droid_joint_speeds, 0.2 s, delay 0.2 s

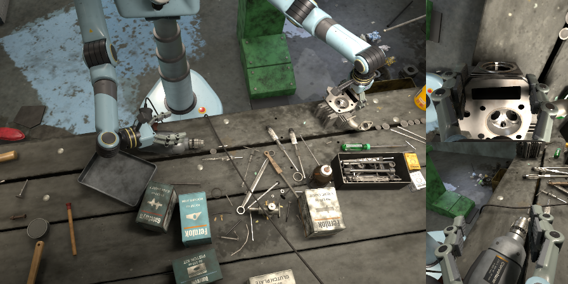R joints 59 -10 34 63 -107 83, 548 61 122, -42 84 -34, 89 45 0, 85. L joints 37 53 62 33 -104 85, 440 692 68, -7 16 -99, 94 35 -1, 79. Torso joints 396. Camera 1063 176 1019, -45 0 -90, 5 100 -2

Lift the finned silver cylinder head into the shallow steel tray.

[0.00, 0.00, 0.00, 0.00, 0.00, 0.00, 0.18, -0.11, 0.04, 0.14, 0.08, 0.11, -0.51, 0.35, 0.000]
